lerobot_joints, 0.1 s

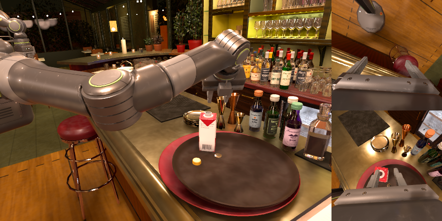R joints 17 85 68 -70 80 -53, 508 -614 196, 50 36 -79, 59 -81 0, 40. L joints 4 144 137 -44 57 -149, 310 319 246, 0 0 -100, 0 100 0, 110. Torso joints 886. Camera -77 -886 414, 71 59 -37, 62 -78 -5
{"right_j1.pos": 16.9, "right_j2.pos": 85.1, "right_j3.pos": 68.3, "right_j4.pos": -69.9, "right_j5.pos": 80.2, "right_j6.pos": -52.9, "right_grip.pos": 37, "left_j1.pos": 3.9, "left_j2.pos": 144.2, "left_j3.pos": 136.8, "left_j4.pos": -44.0, "left_j5.pos": 57.0, "left_j6.pos": -148.6, "left_grip.pos": 100, "t1.pos": 886.1}

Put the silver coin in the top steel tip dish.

{"right_j1.pos": 17.0, "right_j2.pos": 85.6, "right_j3.pos": 58.4, "right_j4.pos": -66.4, "right_j5.pos": 88.0, "right_j6.pos": -67.6, "right_grip.pos": 37, "left_j1.pos": 3.7, "left_j2.pos": 144.6, "left_j3.pos": 136.7, "left_j4.pos": -43.8, "left_j5.pos": 56.7, "left_j6.pos": -148.8, "left_grip.pos": 100, "t1.pos": 886.0}
